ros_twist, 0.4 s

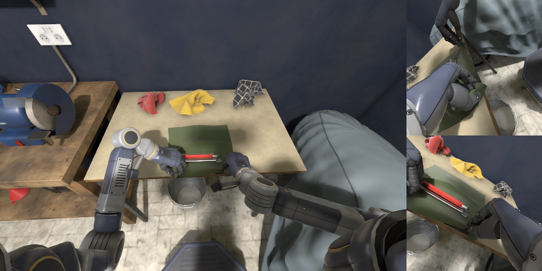R 407 -110 841, 26 14 -96, 97 -1 26, 0, tips 15 41 126, 23 51 126, 3 54 127, -13 47 122, -27 49 109. L 416 91 813, 0 -4 -100, 0 100 -4, 8, tips 16 -38 122, 21 -59 124, 4 -63 125, -12 -59 121, -28 -61 109. Base. Head -3 50. Camera 109 -5 1401, 64 -3 -77, -5 -100 0

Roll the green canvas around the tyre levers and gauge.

right_twist: {linear: {x: 0.000, y: 0.000, z: 0.000}, angular: {x: 0.00, y: 0.00, z: 0.00}}
right_gripper: {position: 0.000}
right_thumb: {thumb_x: 0.000, thumb_y: 0.000, thumb_z: 0.000}
right_index: {index_x: 0.000, index_y: 0.000, index_z: 0.000}
right_middle: {middle_x: 0.000, middle_y: 0.000, middle_z: 0.000}
right_ring: {ring_x: 0.000, ring_y: 0.000, ring_z: 0.000}
right_little: {little_x: 0.000, little_y: 0.000, little_z: 0.000}
left_twist: {linear: {x: 0.000, y: -0.006, z: 0.000}, angular: {x: 0.00, y: 0.00, z: 0.00}}
left_gripper: {position: 0.000}
left_thumb: {thumb_x: 0.000, thumb_y: -0.002, thumb_z: 0.002}
left_index: {index_x: 0.000, index_y: 0.003, index_z: 0.002}
left_middle: {middle_x: 0.000, middle_y: 0.005, middle_z: 0.001}
left_ring: {ring_x: 0.000, ring_y: 0.003, ring_z: 0.000}
left_little: {little_x: 0.000, little_y: 0.004, little_z: 0.000}
cmd_vel: {linear: {x: 0.000, y: 0.000}, angular: {z: 0.000}}
head: {pan: 0.00, tilt: 0.00}
